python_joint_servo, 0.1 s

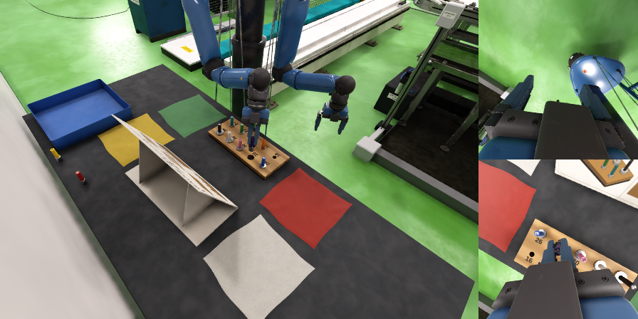R joints -47 20 96 -19 -96 39, 497 129 120, 45 2 -89, 6 -100 0, 13. L joints 53 -10 121 0 -111 -53, 250 440 32, 0 0 -100, 0 -100 0, 94. Torso joints 725. Base. Camera 1181 192 786, -65 -11 -75, -20 98 3
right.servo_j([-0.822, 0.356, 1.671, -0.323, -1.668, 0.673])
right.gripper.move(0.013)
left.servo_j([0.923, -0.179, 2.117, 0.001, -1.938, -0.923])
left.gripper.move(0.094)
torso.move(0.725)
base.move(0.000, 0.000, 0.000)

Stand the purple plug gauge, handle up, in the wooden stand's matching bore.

right.servo_j([-0.822, 0.334, 1.624, -0.321, -1.600, 0.695])
right.gripper.move(0.000)
